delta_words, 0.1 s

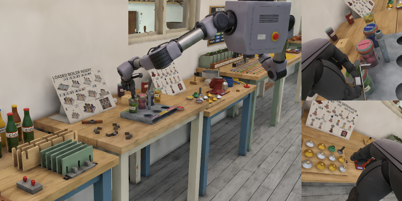R 622 392 2464, -3 100 6, -44 -6 90, 96, tips 15 -12 123, 26 105 124, 5 106 125, -16 106 122, -40 102 103. L -95 556 2040, 16 98 13, 7 12 -99, 5, tips 14 -31 124, 21 -58 125, 5 -44 63, -12 -43 56, -28 -39 51. Base. Camera 709, 0 28 96, 100 -2 0

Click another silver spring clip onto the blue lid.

R right 0t500500500 L right 6 up 24 away 39 tipaway 2 cw 4 tipleft 8 close 5t502490497i499510497m500500500r500500500l500500500 B500500500
